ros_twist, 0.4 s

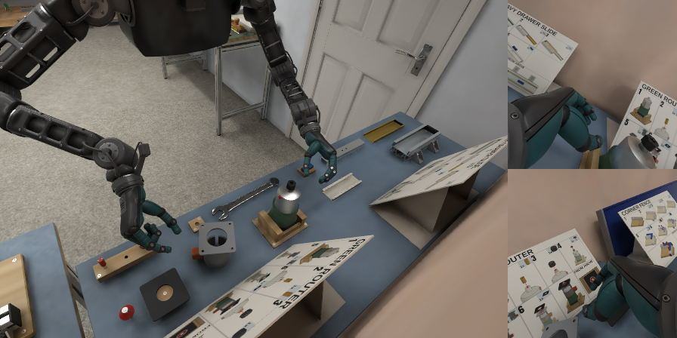R 565 -311 160, 61 52 -60, 66 -75 1, 18, tips 15 24 124, 15 70 125, 6 43 74, -10 40 66. L 590 114 153, 45 -76 -47, -86 -51 -1, 30, tips 15 -24 125, 21 -69 125, 4 -69 125, -12 -70 122. Camera 890 -379 695, -54 46 -71, 58 81 9

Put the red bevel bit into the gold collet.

right_twist: {linear: {x: -0.004, y: -0.223, z: -0.050}, angular: {x: -0.10, y: 0.12, z: 0.07}}
right_gripper: {position: 0.018}
right_thumb: {thumb_x: 0.000, thumb_y: 0.000, thumb_z: 0.000}
right_index: {index_x: 0.000, index_y: 0.000, index_z: 0.000}
right_middle: {middle_x: 0.000, middle_y: 0.000, middle_z: 0.000}
right_ring: {ring_x: 0.000, ring_y: 0.000, ring_z: 0.000}
left_twist: {linear: {x: 0.000, y: 0.000, z: 0.000}, angular: {x: 0.00, y: 0.00, z: 0.00}}
left_gripper: {position: 0.030}
left_thumb: {thumb_x: 0.000, thumb_y: 0.000, thumb_z: 0.000}
left_index: {index_x: 0.000, index_y: 0.000, index_z: 0.000}
left_middle: {middle_x: 0.000, middle_y: 0.000, middle_z: 0.000}
left_ring: {ring_x: 0.000, ring_y: 0.000, ring_z: 0.000}
